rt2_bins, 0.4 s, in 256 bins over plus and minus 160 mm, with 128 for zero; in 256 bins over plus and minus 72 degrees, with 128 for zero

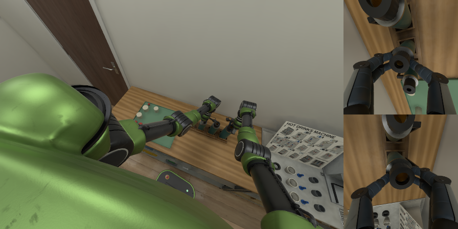R 670 -167 205, 18 4 -98, 96 23 18, 41, tips 0 -29 145, 12 29 146, -12 29 146. L 643 39 171, 24 -6 -97, -95 21 -25, 31, tips 0 24 144, 12 -25 146, -12 -23 146. Base. Head 31 58. Camera 95 35 1020, 46 27 -85, 51 -86 0

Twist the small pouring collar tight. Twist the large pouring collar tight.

0 129 130 127 128 128 41 203 128 128 128 128 128 128 128 128 128 129 129 127 128 128 45 221 128 128 128 128 128 128 128 128 128 128 128 128 128 128
